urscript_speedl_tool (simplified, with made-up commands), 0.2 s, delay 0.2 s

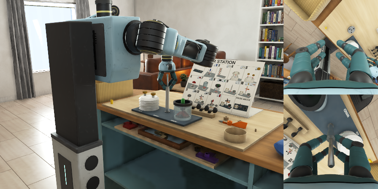R 126 274 1301, 0 100 -1, -100 0 -9, 14, tips 18 -15 131, 19 16 131, -19 6 128, -19 -6 127. L -154 102 1501, 0 100 0, 100 0 0, 27, tips 19 22 131, 19 -21 131, -19 -22 131, -19 22 131. Base. Camera 1292, 0 23 97, 100 2 0

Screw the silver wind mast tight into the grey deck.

right: speedl(in_tool([0.004, -0.024, -0.001, -0.01, 0.01, 1.13]), a=5)
right: rq_move(255)
right: set_thumb([0.000, 0.000, 0.000])
right: set_index([0.000, 0.000, 0.000])
right: set_middle([0.000, 0.000, 0.000])
right: set_ring([0.000, 0.000, 0.000])
left: speedl(in_tool([0.000, 0.000, 0.000, 0.00, 0.00, 0.00]), a=5)
left: rq_move(192)
left: set_thumb([0.000, 0.000, 0.000])
left: set_index([0.000, 0.000, 0.000])
left: set_middle([0.000, 0.000, 0.000])
left: set_ring([0.000, 0.000, 0.000])
set_base([0.000, 0.000, 0.00])
